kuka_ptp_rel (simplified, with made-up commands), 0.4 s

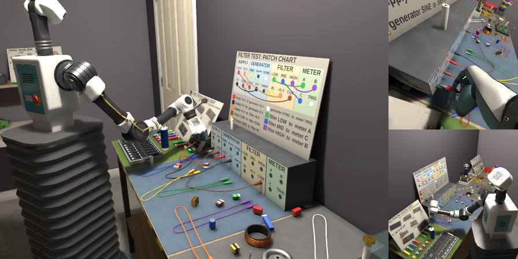R joints 28 16 76 -18 -103 120, 497 -453 97, 35 -3 -94, -55 -82 -18, 1, tips 18 35 106, 19 56 108, 7 45 62, -10 43 56, -22 42 50. Torso joints 446. Base. Camera -728 -1186 637, 80 52 -32, 53 -84 -3

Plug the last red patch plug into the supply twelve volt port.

PTP_REL {A1 0.93, A2 0.28, A3 -1.86, A4 -0.27, A5 0.99, A6 -0.06}
GRIP(0.0)
